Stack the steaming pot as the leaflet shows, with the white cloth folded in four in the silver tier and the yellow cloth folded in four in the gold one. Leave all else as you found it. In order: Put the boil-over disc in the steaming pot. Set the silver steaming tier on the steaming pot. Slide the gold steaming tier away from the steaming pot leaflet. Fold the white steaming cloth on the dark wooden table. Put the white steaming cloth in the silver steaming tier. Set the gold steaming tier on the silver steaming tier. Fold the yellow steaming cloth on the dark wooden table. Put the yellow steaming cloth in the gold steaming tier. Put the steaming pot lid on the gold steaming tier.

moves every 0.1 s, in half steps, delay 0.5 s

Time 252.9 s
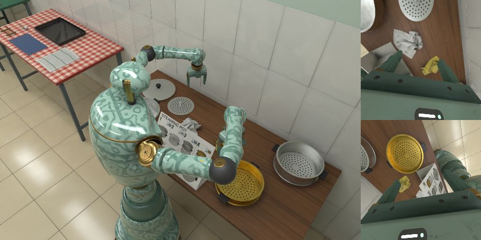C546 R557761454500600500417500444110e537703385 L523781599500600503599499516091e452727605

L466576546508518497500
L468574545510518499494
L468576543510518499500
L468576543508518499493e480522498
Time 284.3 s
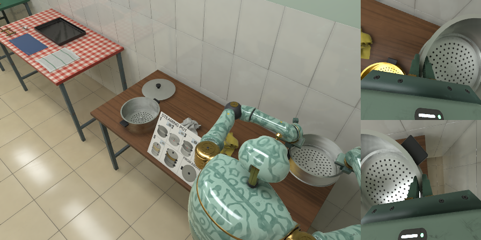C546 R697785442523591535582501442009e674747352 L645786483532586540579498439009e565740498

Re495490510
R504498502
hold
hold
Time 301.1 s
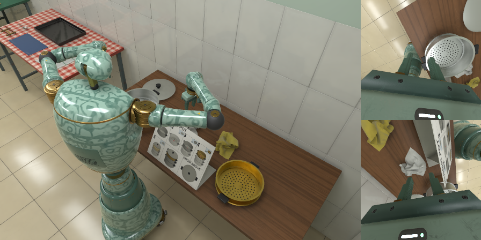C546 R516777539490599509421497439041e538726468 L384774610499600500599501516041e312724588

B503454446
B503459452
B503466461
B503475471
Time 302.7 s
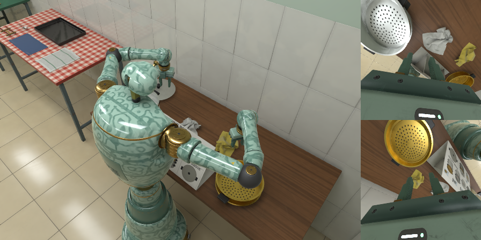C546 R571777473493599512404497474041e565726395 L476774589499600500597501478041e404724595

E426514
hold
hold
hold
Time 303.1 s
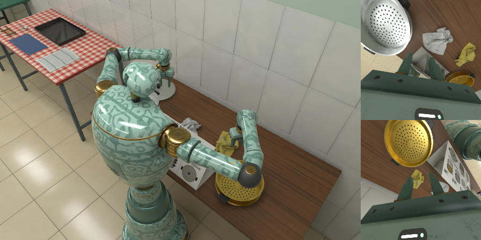C546 R571777473494599512404497474041e565726395 L475774589499600500597501478041e404724595

hold
hold
hold
hold
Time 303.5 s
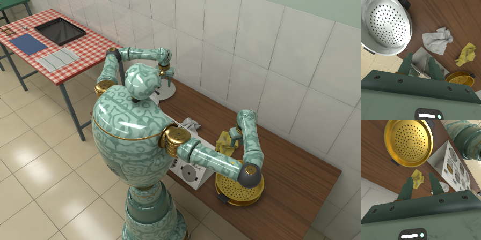C546 R571777473494599512404497474041e565726395 L475774589499600500597501478041e404724595

R497512495
R491530491500500500503
R488552486
R485572479500500498500
R481584477
R480586474502498498500
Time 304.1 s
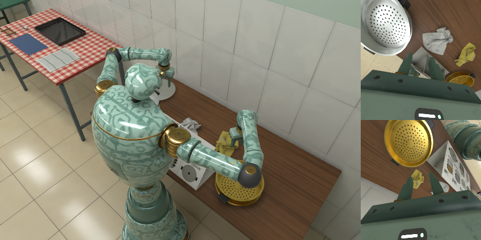C546 R571777473494599512404497474041e565726395 L475774589499600500597501478041e404724595

R480588474
R480588474500500498500
R479586476
R477588478502500498500
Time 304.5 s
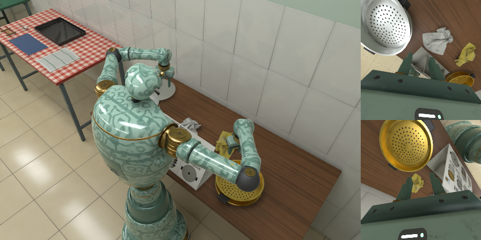C546 R568790469494599512404498474044e563728392 L475774589499600500597501478041e404724595

R473588481
R470584485500500498500
R470582487
R469576489
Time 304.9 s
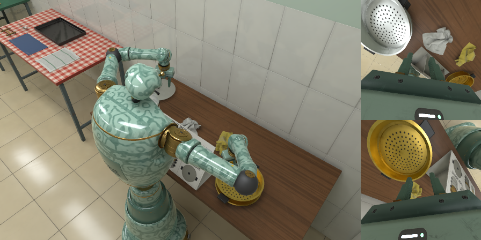C546 R563811464495599513404499473044e561730390 L475774589499600500597501478041e404724595

R477556492
R485534494e507512517
R493516495e505502509
hold
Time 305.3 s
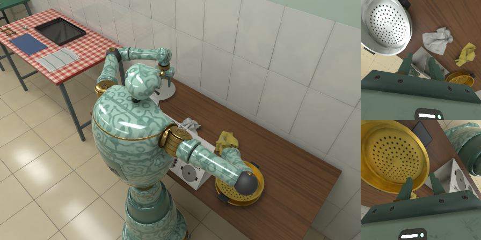C546 R558828460496599513404500473044e563735392 L475774589499600500597501478041e404724595

R500500500
hold
hold
hold
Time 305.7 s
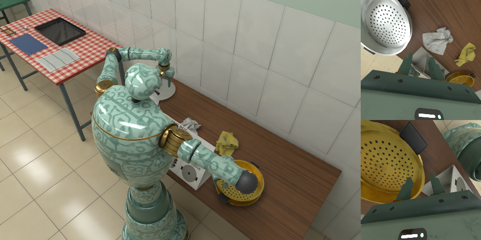C546 R553841458496599513404500473044e564740397 L475774589499600500597501478041e405724595

R496508497
R493520495500502500500
R491532494
R491540494500502500500
R496540497
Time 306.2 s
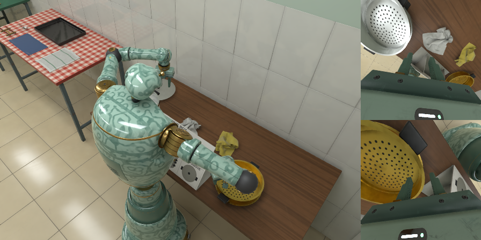C546 R553842458496599513404500473044e564741397 L475774589499600500597501478041e404724595

R498536498
R498528498
R498518500
R500508500
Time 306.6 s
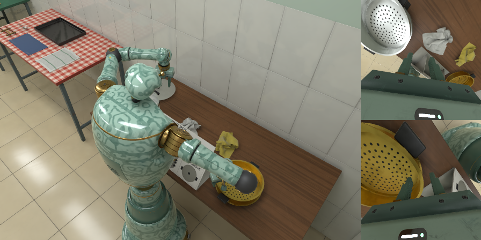C546 R552847458496599513403500474044e565743399 L475774589499600500597501478041e404724595

hold
hold
R500498500500500500460
R500498500500500500460
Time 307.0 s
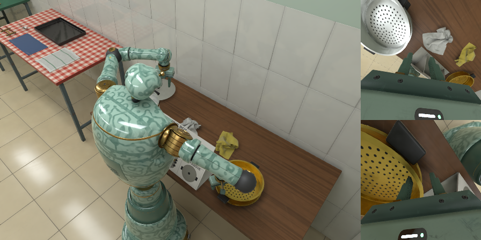C546 R552855457496599513403500475044e565748402 L475774589499600500597501478041e404724595

R500500500500500500461
R498500498
R498500498
hold
hold
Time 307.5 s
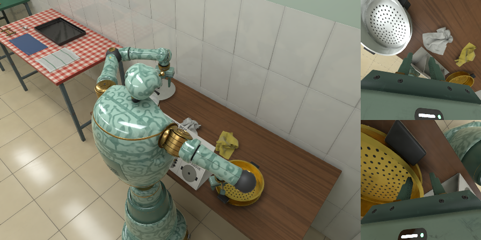C546 R552855457496599513403500475039e565748402 L475774589499600500597501478041e404724595

hold
hold
R510500504
R521500507
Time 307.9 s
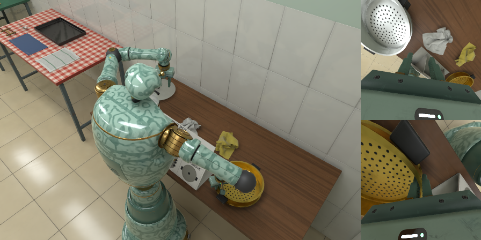C546 R552855457497599513403500474008e565748402 L475774589499600500597501478041e404724595

R540500515
R555500521
R565500527
R567500525
R567498525
R567498525
R567498527
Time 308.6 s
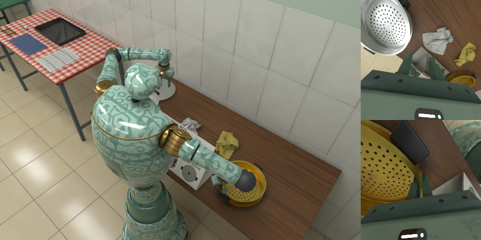C546 R556855459496599513403500475008e566748403 L475774589499600500597501478041e404724595

R565498525
R565498525e510504536
R565498525
R565498525
